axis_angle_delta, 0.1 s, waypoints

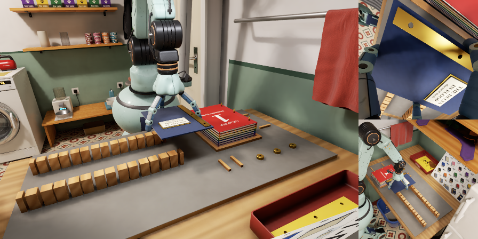R 300 -29 96, -4 -1 -100, 100 -1 -4, 142, tips 0 -78 146, 82 42 139, -82 41 139. Base. Camera 884 -243 363, -84 36 -40, 41 91 -4

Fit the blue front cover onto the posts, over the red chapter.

position: -1.5 9.3 0.0; rotation: 0.72 0.69 -0.06 0.9; thumb: 0.0 1.8 0.3; index: -4.5 -1.5 1.1; middle: 4.6 -1.5 1.1
base: -0.1 0.0 0.0
